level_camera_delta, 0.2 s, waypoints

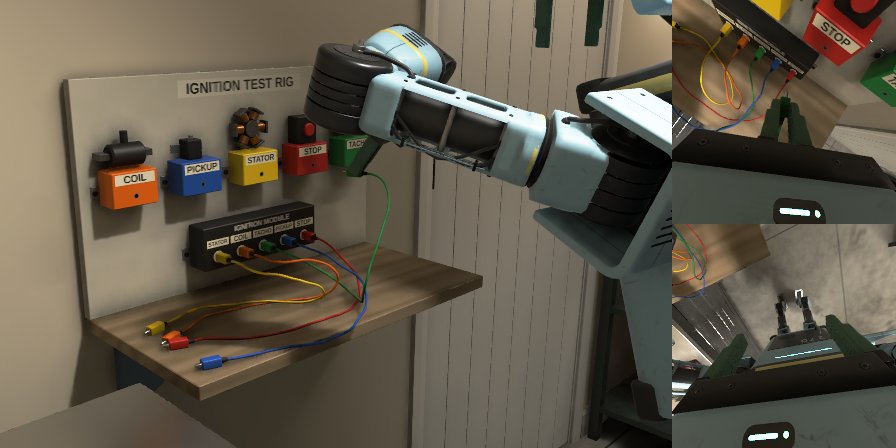R 365 29 1207, 0 100 0, 81 0 58, 110. L 39 244 1263, -52 83 22, 40 0 92, 12. Camera 1383, 0 26 96, 100 0 0

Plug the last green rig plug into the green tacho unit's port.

R500500500500500500500 L528496547500517500488
